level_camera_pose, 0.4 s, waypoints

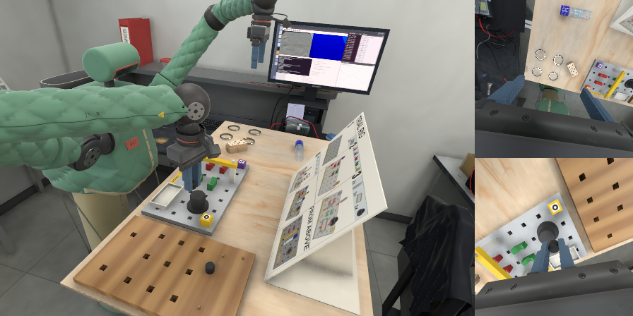R -89 399 521, 0 100 -1, -56 0 -83, 19. L 87 180 985, 0 100 0, -27 0 -96, 110. Base. Camera 1581, 3 52 85, 100 -6 0
R478600380500600499444500417019 L522545496500600500473500404110 B500500500

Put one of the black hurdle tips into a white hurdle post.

R472594412500600500444500417009
